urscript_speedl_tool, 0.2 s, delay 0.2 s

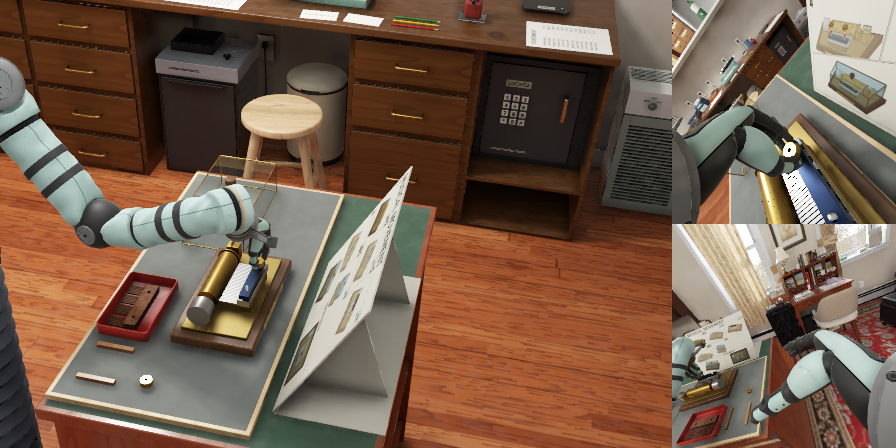R -531 815 824, 50 41 76, 80 10 -59, 81, tips 13 -10 103, 18 89 104, 3 90 105. L -111 993 1262, 1 100 0, -27 0 -96, 19, tips 13 -21 104, 18 -54 105, 4 -53 105. Base. Camera 1894, 2 58 81, 100 -4 0

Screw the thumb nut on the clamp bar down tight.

speedl(in_tool([0.001, -0.002, 0.000, 0.00, 0.00, 0.00]), a=5) # right
rq_move(0) # right
set_thumb([0.000, 0.000, 0.000]) # right
set_index([0.000, 0.000, 0.000]) # right
set_middle([0.000, 0.000, 0.000]) # right
speedl(in_tool([-0.004, -0.002, -0.002, 0.01, 0.01, 1.92]), a=5) # left
rq_move(252) # left
set_thumb([0.003, -0.036, -0.008]) # left
set_index([0.001, 0.024, -0.009]) # left
set_middle([0.000, 0.008, -0.002]) # left
set_base([0.000, 0.000, 0.00])
